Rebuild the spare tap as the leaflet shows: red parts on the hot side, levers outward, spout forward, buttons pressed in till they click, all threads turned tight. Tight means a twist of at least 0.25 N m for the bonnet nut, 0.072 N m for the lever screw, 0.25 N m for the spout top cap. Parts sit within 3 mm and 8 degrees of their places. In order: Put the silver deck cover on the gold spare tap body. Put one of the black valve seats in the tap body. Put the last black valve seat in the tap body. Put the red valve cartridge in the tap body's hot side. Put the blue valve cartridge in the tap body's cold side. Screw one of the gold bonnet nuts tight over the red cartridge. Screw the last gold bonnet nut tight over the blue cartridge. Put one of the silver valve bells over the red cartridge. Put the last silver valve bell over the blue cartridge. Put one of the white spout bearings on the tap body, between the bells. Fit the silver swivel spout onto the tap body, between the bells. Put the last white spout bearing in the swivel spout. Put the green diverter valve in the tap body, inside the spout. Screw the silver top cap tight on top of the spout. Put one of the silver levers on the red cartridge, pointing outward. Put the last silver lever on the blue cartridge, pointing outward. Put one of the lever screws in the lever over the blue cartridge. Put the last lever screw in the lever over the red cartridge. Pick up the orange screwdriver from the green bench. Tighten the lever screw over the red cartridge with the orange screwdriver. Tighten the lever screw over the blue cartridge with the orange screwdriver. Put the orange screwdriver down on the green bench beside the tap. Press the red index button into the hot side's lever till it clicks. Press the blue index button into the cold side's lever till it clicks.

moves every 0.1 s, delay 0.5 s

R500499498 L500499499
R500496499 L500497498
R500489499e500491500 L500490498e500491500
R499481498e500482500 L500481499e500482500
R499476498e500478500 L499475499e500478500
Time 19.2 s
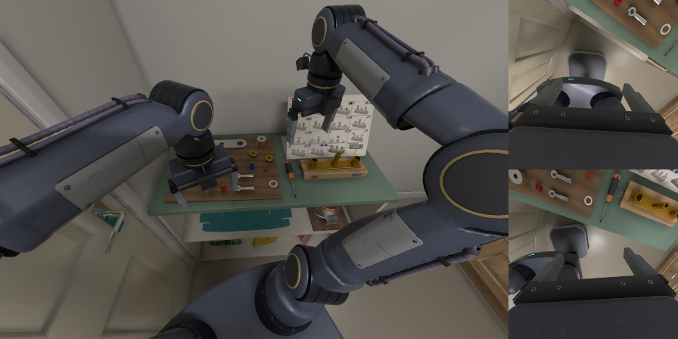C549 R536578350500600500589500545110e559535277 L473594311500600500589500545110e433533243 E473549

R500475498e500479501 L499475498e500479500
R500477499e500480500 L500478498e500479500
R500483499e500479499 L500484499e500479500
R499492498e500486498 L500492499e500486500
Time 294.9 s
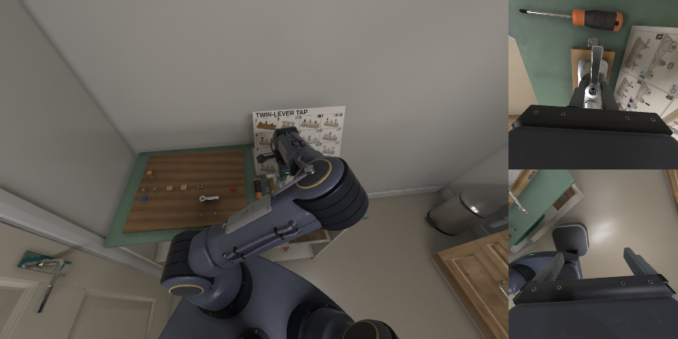C552 R616577274500600500590500457110e572534211 L529655363508599510489491599026e527562287 E525552

L501500502
L501500502500500500500
L501500502498500502500
L500500501496500503500
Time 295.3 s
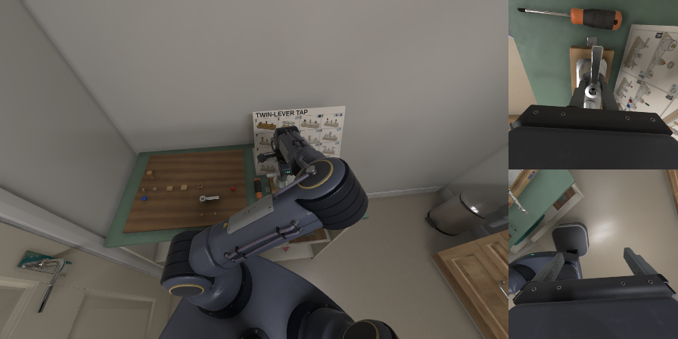C552 R616577274500600500590500457110e572534212 L530655364508599509490491599026e528563288 E525552

L500500500494500504500
L499500499494500505500
hold
hold
hold
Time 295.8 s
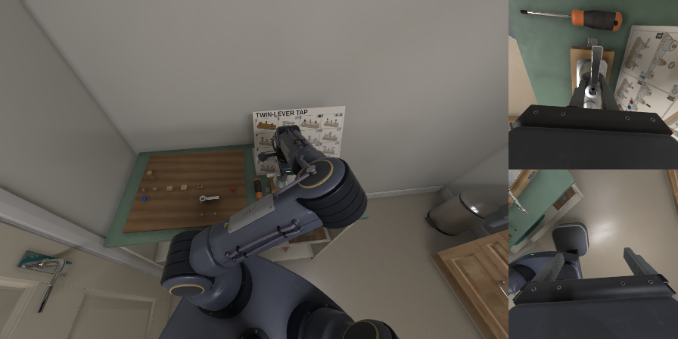C552 R616577274500600500590500457110e572534212 L530655364505600507490494599026e529564289 E525552

hold
hold
L499501500
L499504500
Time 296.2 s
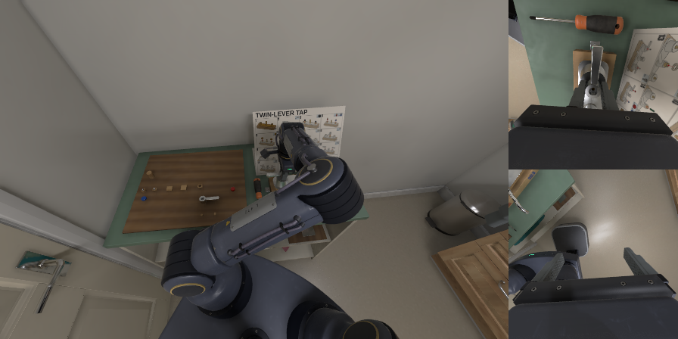C552 R616577274500600500590500457110e572534211 L529655364500600500490500600026e530567291 E525552

L499505500
L499503499
hold
hold
L499500500500499500512
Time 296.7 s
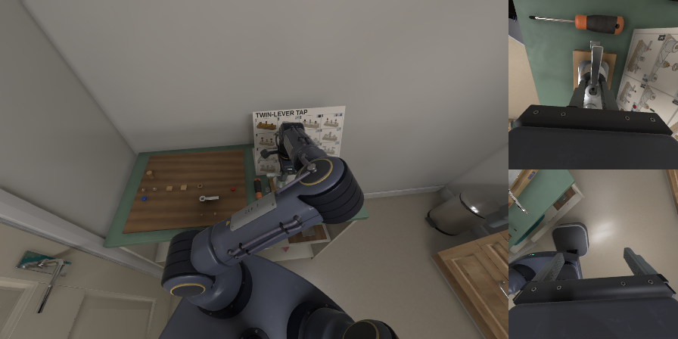C552 R616577274500600500590500457110e572534211 L529656364500600500490500600026e530567291 E525552

hold
hold
hold
hold
hold
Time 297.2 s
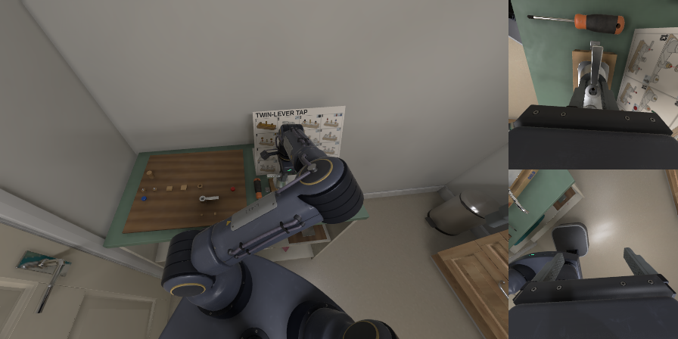C552 R616577274500600500590500457110e572534211 L529657364500600500490500600026e530567292 E525552

L499495499
L499488499
L497483499
L493483499
L482487496
